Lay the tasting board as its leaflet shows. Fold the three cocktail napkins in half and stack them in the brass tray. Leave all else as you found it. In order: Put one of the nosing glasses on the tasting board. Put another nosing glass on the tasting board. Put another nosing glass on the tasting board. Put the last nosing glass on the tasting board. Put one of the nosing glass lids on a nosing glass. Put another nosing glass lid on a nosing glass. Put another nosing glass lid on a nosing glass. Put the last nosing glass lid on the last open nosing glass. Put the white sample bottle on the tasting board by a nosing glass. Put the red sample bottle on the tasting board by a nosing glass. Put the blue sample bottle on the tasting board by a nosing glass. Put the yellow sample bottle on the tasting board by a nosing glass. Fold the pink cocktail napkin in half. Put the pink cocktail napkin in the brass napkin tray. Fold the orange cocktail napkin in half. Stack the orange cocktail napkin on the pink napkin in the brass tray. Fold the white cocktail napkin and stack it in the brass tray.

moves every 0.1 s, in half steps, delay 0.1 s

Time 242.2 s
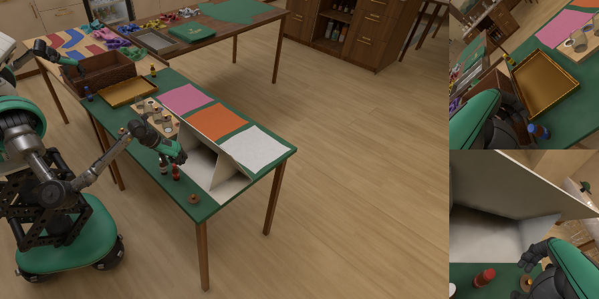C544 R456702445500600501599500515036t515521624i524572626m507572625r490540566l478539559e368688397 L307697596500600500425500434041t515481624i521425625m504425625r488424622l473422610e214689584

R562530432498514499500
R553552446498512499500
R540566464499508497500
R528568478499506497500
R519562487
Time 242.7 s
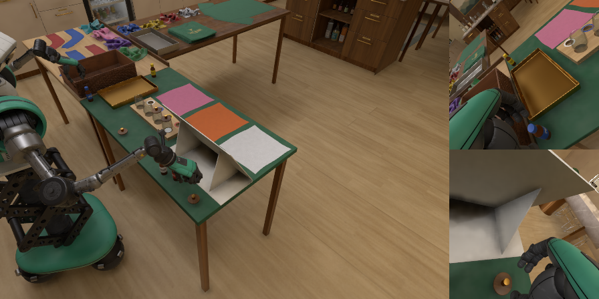C544 R470715431500600500600500505036t515521624i524572626m507572625r490540566l478539559e369687397 L307697596500600500425500434041t515481624i521425625m504425625r488424622l473422610e214689584

R512546493
R506530496500502500500
R503516499
hold
hold
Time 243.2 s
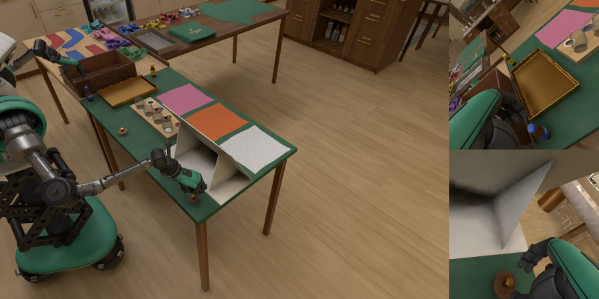C544 R472722430500600500600500503036t515521624i524572626m507572625r490540566l478539559e369689398 L307697596500600500425500434041t515481624i521425625m504425625r488424622l473422610e214689584

hold
R502502501
R502506501
R503512504
R503520504501500498500
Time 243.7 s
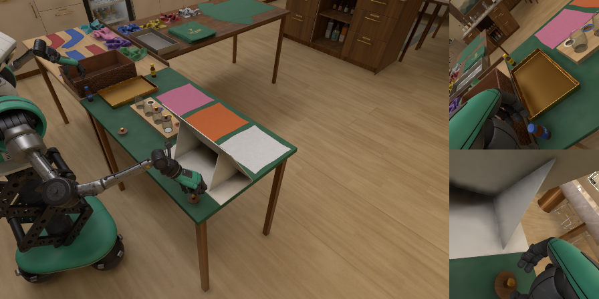C544 R472723430500600500600500503036t515521624i524572626m507572625r490540566l478539559e369689399 L307697596500600500425500434041t515481624i521425625m504425625r488424622l473422610e214689584

R503526504
R503530504
R501528503
R500526500
R500518500
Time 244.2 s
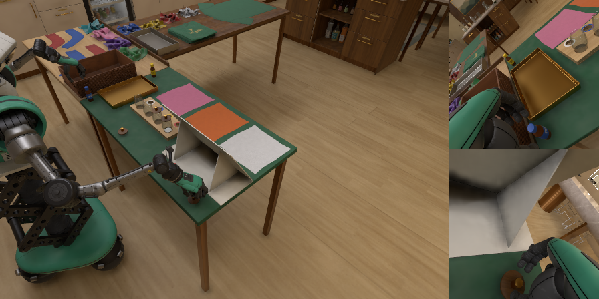C544 R473730431500600500600500503036t515521624i524572626m507572625r490540566l478539559e369691400 L307697596500600500425500434041t515481624i521425625m504425625r488424622l473422610e214689584

R500510500
hold
hold
hold
R500500500t500504500i500494500m500495500
hold
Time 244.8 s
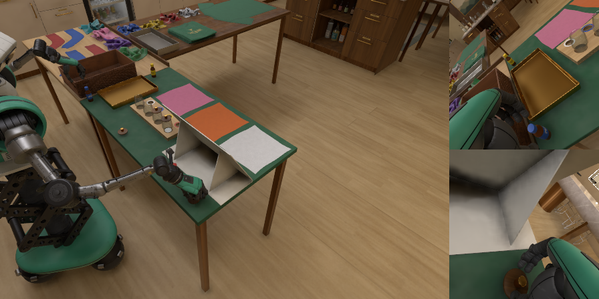C544 R473732431500600500600500503031t515523624i524569626m507570625r490540566l478539559e368692400 L307697596500600500425500434041t515481624i521425625m504425625r488424622l473422610e214689584

Rt500504500i500494500m500495500
Rt500504500i500494500m500495500
Ri500494500m500495500
Rt500504500i500494500m500495500
Rt500504500i500494500m500494500
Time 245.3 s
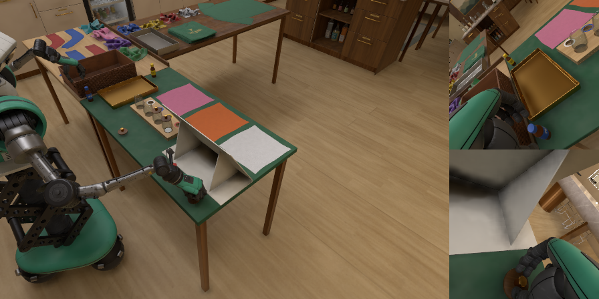C544 R473732431500600500600499503019t515528624i524561626m507563625r490540566l478539559e368692400 L307697596500600500425500434041t515481624i521425625m504425625r488424622l473422610e214689584

Rt500504500i500494500m500494500
Rt500504500i500493500m500494500
Rt500504500i500493499m500494499
Rt500504500m500494499
Rt500503499i499498499m499498499
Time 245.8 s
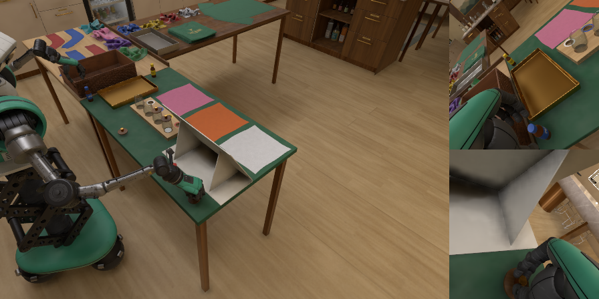C544 R473732431501600500600499503007t515531625i524552626m507555626r490540566l478539559e368692400 L307697596500600500425500434041t515481624i521425625m504425625r488424622l473422610e214689584

Rt500508498i499498499m499497498r500500498l501500498
Rt501511496i499497498m499496497r500500497
Rl501501497
Ri499495498m500494497r500500497
Rt500509498i499495499r500500497l501500498
